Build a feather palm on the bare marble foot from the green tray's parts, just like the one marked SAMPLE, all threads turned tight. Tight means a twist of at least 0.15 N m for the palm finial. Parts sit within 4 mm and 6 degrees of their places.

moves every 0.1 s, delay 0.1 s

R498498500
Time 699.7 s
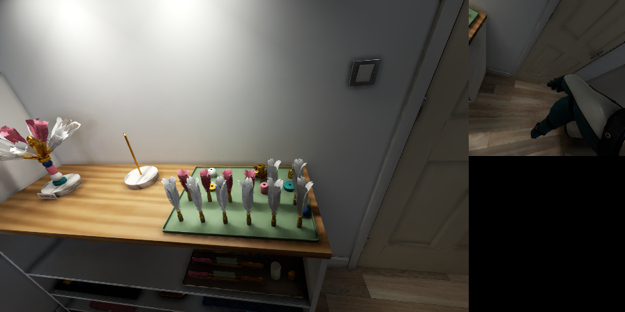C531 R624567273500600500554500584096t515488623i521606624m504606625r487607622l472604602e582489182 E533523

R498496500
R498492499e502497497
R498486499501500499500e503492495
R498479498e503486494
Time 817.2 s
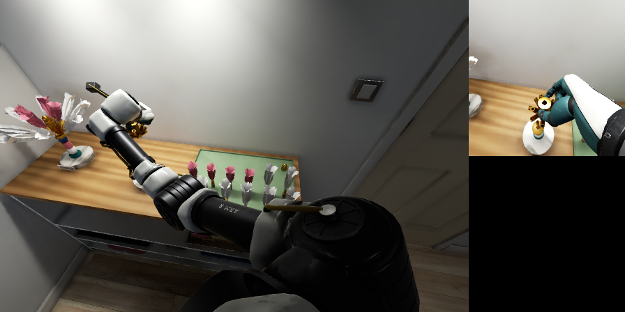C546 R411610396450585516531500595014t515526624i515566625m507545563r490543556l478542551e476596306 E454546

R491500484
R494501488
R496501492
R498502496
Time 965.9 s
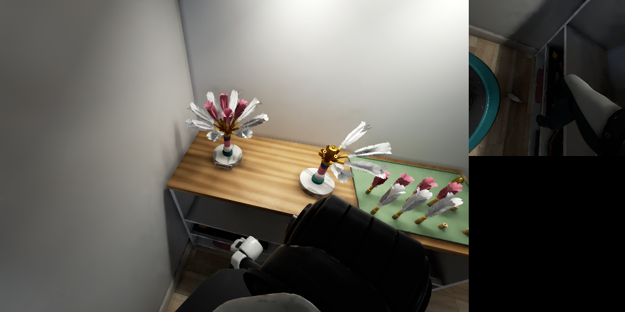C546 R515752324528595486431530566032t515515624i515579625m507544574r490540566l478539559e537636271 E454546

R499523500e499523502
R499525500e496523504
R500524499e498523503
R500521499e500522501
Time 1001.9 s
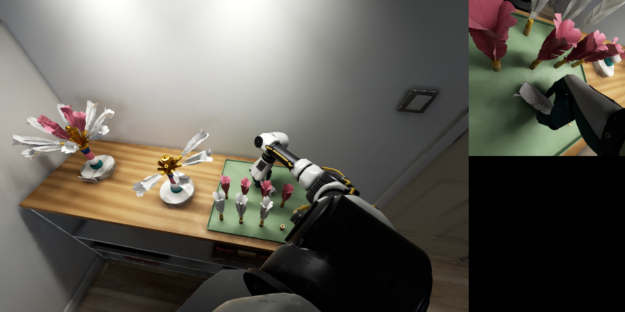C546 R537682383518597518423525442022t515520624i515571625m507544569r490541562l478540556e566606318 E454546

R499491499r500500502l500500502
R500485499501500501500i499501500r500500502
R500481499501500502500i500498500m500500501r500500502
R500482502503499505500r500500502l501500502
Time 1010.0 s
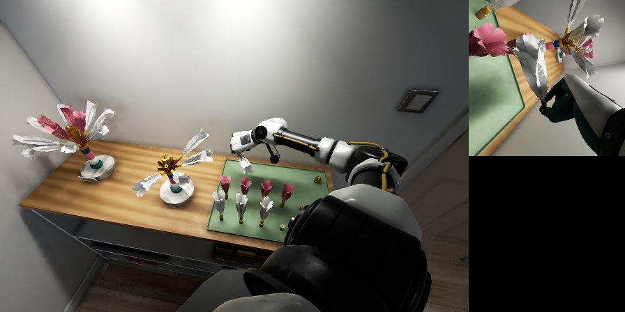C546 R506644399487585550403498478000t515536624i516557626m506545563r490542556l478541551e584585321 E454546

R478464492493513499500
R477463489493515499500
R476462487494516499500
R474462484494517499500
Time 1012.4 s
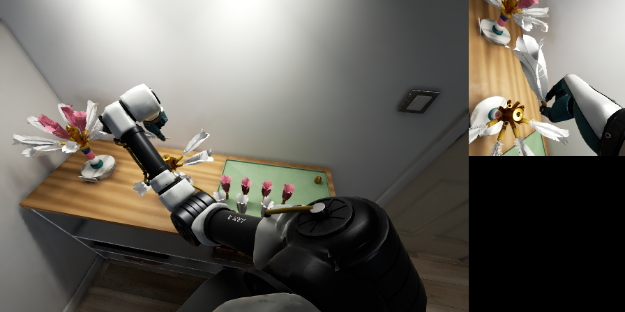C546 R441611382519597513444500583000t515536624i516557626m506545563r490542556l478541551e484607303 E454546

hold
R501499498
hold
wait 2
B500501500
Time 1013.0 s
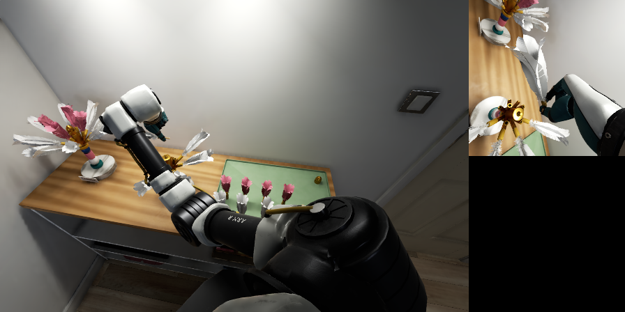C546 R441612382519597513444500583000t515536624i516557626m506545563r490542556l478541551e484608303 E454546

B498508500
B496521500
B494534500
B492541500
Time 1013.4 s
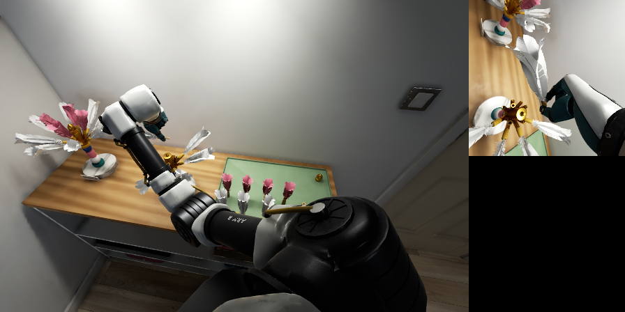C547 R440612380519597513444500583000t515536624i516557626m506545563r490542556l478541551e481607299 E454546

B492542500
B493536501
B495524500
hold
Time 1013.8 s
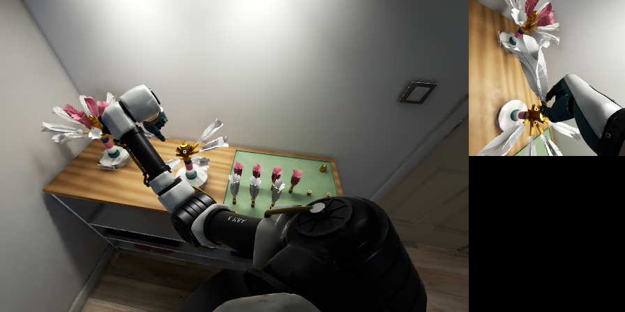C546 R442611383520597514444500583000t515536624i516557626m506545563r490542556l478541551e486608306 E454546

hold
hold
hold
hold
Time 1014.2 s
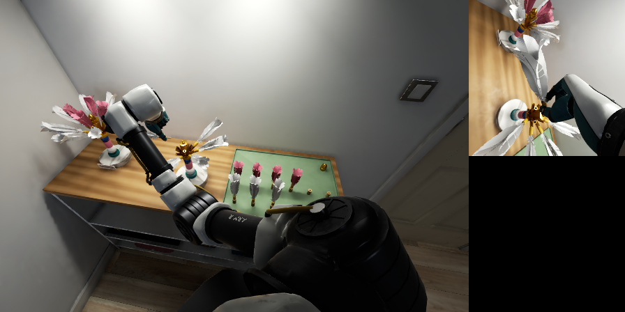C546 R441612382519597513444500583000t515536624i516557626m506545563r490542556l478541551e483607301 E454546

hold
hold
hold
hold
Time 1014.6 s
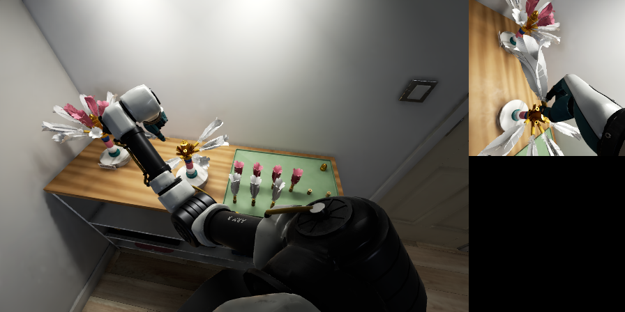C546 R441611382519597513444500583000t515536624i516557626m506545563r490542556l478541551e484608303 E454546

hold
R500504499
R499510497
R499521497
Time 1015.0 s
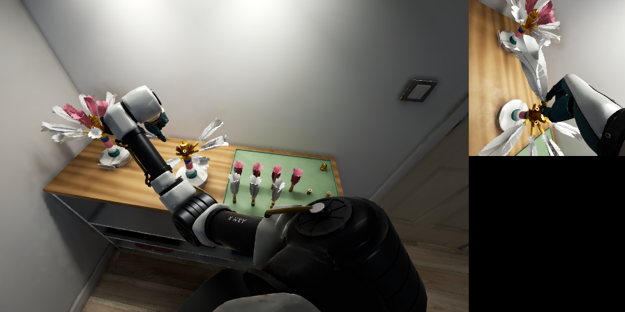C546 R441614382520597513444500583000t515536624i516557626m506545563r490542556l478541551e484609302 E454546

R499529498
R500535498
R500533498
R500525498
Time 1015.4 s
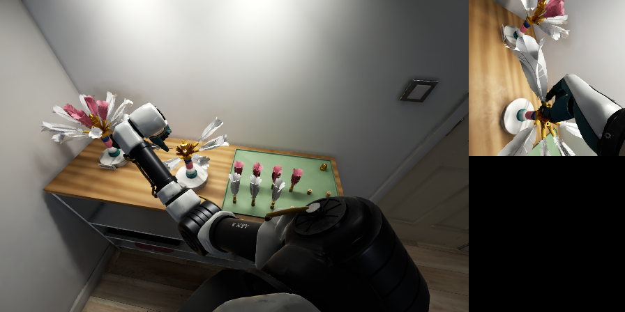C546 R441627382520597513444500583000t515536624i516557626m506545563r490542556l478541551e488614299 E454546

R500517498
R500507499
hold
hold
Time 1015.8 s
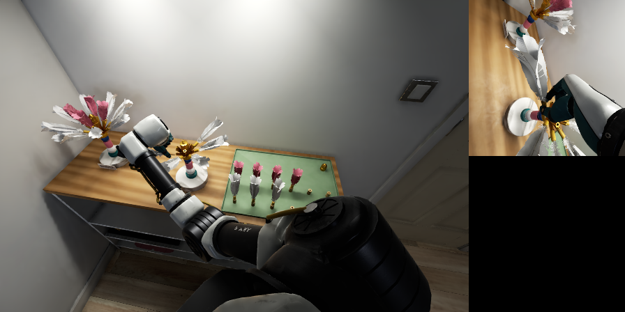C546 R441633382519597513444500583000t515536624i516557626m506545563r490542556l478541551e490615297 E454546

hold
hold
hold
R500498498
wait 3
R499498499500499501500
R498498500500498501500
R499497500500498500500
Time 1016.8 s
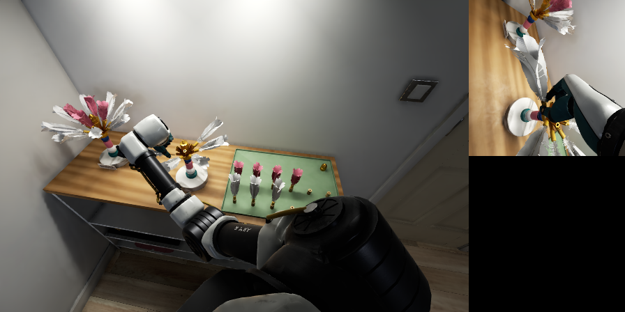C546 R441633382519597513443500582000t515536624i516557626m506545563r490542556l478541551e490615298 E454546

R499497500500498500500
hold
hold
hold
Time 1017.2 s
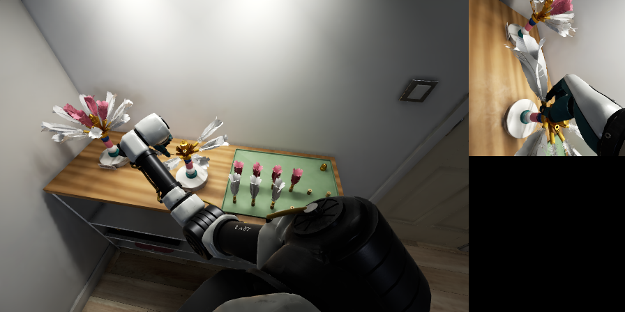C546 R440632382518597513441500581000t515536624i516557626m506545563r490542556l478541551e490615298 E454546

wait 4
R500499499
R501499499
R502499500501499499500
R503500500
R503501500
R503500500
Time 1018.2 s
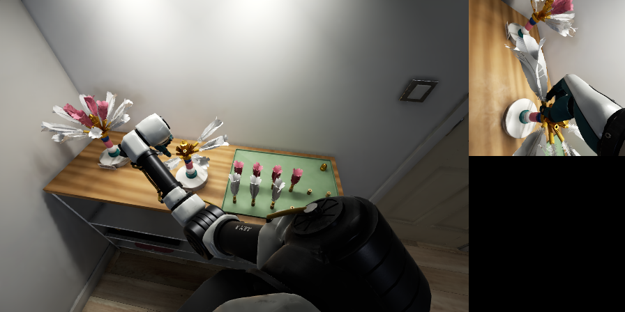C546 R441633383519597514440500580000t515536624i516557626m506545563r490542556l478541551e491616298 E454546

R502500500
R502500500t501510497i502487495r500501500l500501500
R502500500
R503500501
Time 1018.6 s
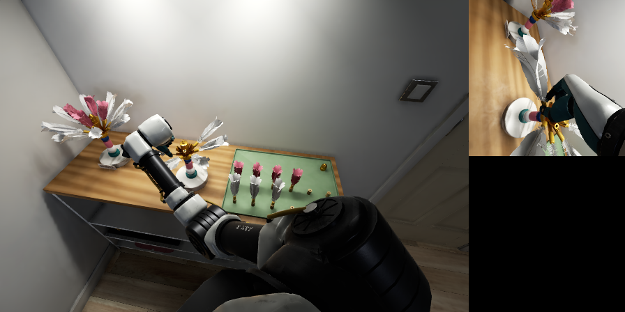C546 R442634383519597514440500580000t515536624i516556626m506545563r490542556l478542551e492616299 E454546

R503501501
R504502501
R504502501
R504501501
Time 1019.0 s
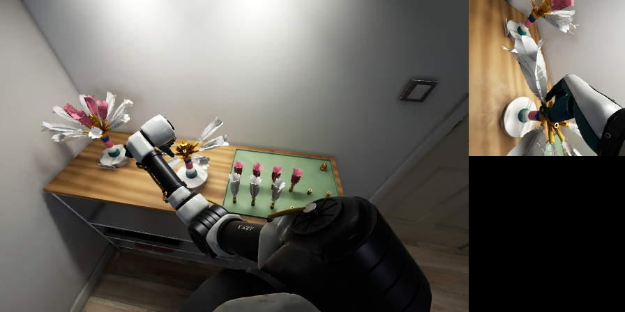C546 R443635384519597514440500580000t515535624i516556625m506545563r490543556l478542551e493616299 E454546

R503501501
R503501501
R503501501
R503500500
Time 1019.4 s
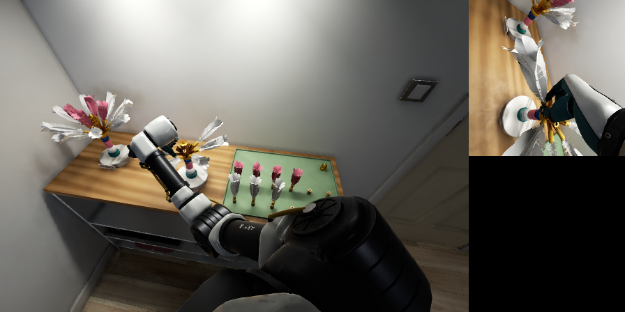C546 R445636385519597514440500580000t515535624i516556625m506545563r490543556l478542551e494617300 E454546

R502500500
hold
hold
hold
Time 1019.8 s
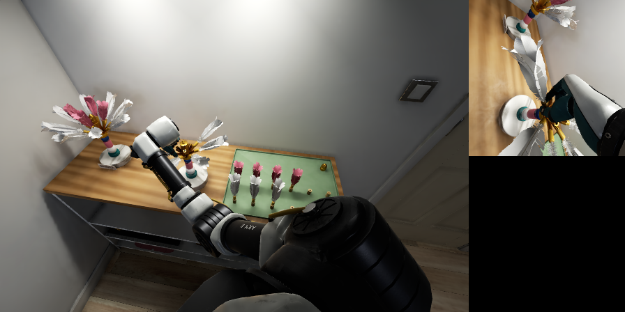C546 R445637386519597514440500580000t515535624i516556625m506545563r490543556l478542551e495617300 E454546

R499497498t501505499i501494498
R499496498t500501500i500499500
R499494498t500498500i500502500
R499490497t500496500i500504500
R499484496t500491499i499510499m500500502r500499502l500499501
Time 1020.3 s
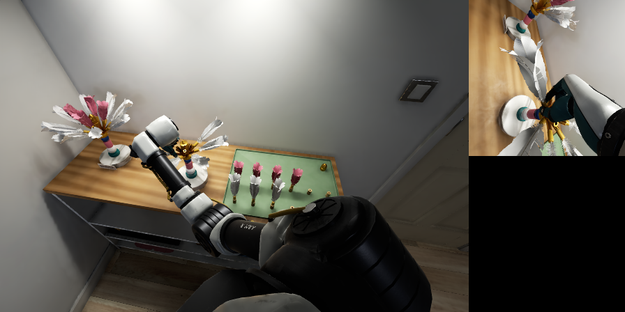C546 R445636386519597514440500580003t515533625i516558626m506545563r490543556l478542551e494617300 E454546

R501479495500501501500i499510499m500501504r500498504l501498505
R507475494501504503500t500496500i499507500m500500505r500499503l500499503
R515474493503508506500m500497506r500499506l501498505
R526474493504511508500m500498506l501499504
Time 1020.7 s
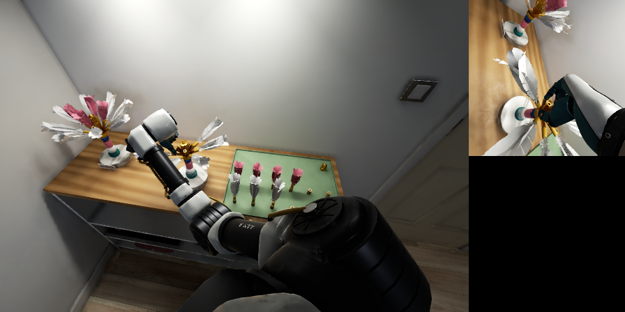C546 R447627384516598515443497582015t515526624i515567625m506545567r490541560l478540555e494617300 E454546

R535476493505513509500i500499500r500499505
R542479492506515510500m500501504r500499503
R544483491506515510500m500500502r500500502l500500501
R545487490505515510500m500500502r500500501l500500501
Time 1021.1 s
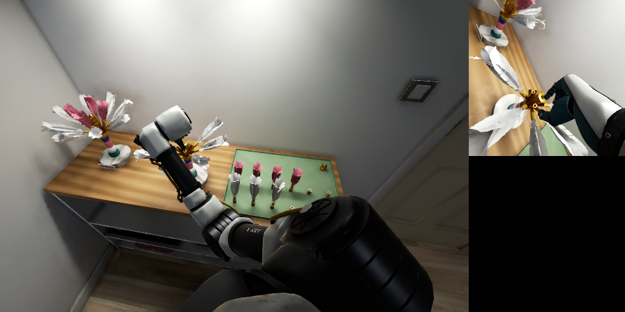C546 R461619382506598520462483591014t515527625i515567625m507543573r490540565l479539559e506624298 E454546

R545490489505515510500
R544495485505516510500
R543500481505516510500
R541506477505515510500
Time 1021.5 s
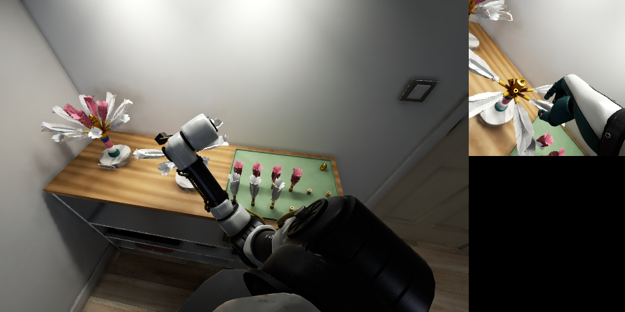C546 R480616377496596527487472595014t515527625i515567625m507543574r490540566l479539559e524630293 E454546

R539511474505515510500
R537515471504516510500
R535518469504516511500
R534520467504516511500
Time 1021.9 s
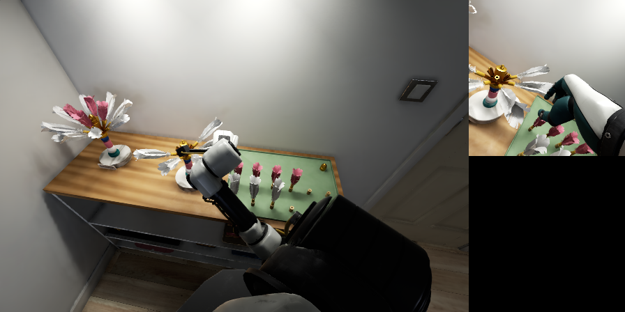C546 R495621367489593535512466593014t515527625i515567625m507543574r490540566l479539559e544634278 E454546

R534522467504515511500
R535523467503515511500
R535524467502516511500
R535525468501516511500
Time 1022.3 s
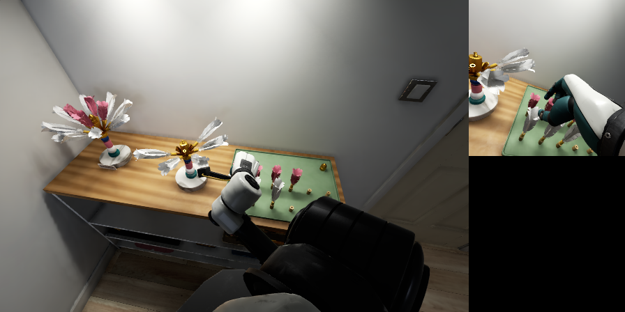C546 R510630354482588543538465586014t515527625i515567625m507543574r490540566l479539559e562630257 E454546

R535526470501515512500
R535527473501515512500
R534529478500515512500
R533531484499515512500
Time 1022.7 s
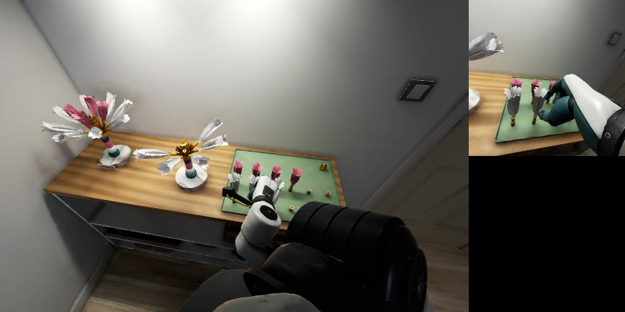C546 R527643341477584550563474573014t515527625i515567625m507543574r490540566l479539559e579618244 E454546

R533533489499515513500
R532534497499515513500
R529533504499515513500
R525530511499514512500
